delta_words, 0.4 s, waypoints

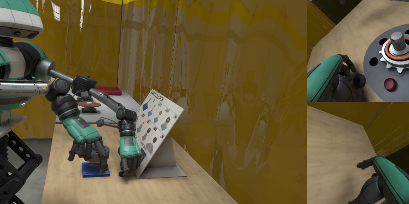R -159 347 764, 0 100 0, 90 1 -44, 96, tips 15 -12 123, 24 102 126, 7 106 125, -10 40 66, -22 39 60. L -67 473 966, 0 100 -2, -25 2 97, 27, tips 16 -18 107, 16 -76 107, 6 -44 75, -10 -40 66, -21 -39 59. Base. Camera 1337, 2 20 98, 100 -9 0

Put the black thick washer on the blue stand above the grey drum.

R right 0t500500500i500505498m500500500r500500499l500500500 L down 9 tipaway 0 close 8t501495500i501506500m500501499r500499500l500500500 B500500500
